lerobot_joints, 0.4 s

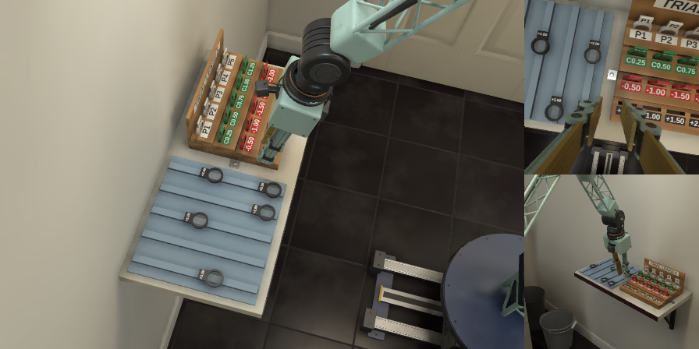R joints -7 41 104 -3 23 8, 867 90 83, 22 0 -98, 3 -100 0, 34. Torso joints 170. Base. Camera 784 750 1146, 7 -48 -87, -97 -24 6
{"j1.pos": -6.6, "j2.pos": 40.6, "j3.pos": 103.7, "j4.pos": -3.0, "j5.pos": 23.0, "j6.pos": 7.7, "grip.pos": 19, "t1.pos": 170.0, "forward.pos": 0.0, "left.pos": 0.0, "turn_left.pos": 0.0}

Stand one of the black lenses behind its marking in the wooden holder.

{"j1.pos": -9.4, "j2.pos": 48.6, "j3.pos": 87.9, "j4.pos": 0.8, "j5.pos": 47.1, "j6.pos": 8.3, "grip.pos": 19, "t1.pos": 169.9, "forward.pos": 0.1, "left.pos": 0.0, "turn_left.pos": 0.0}
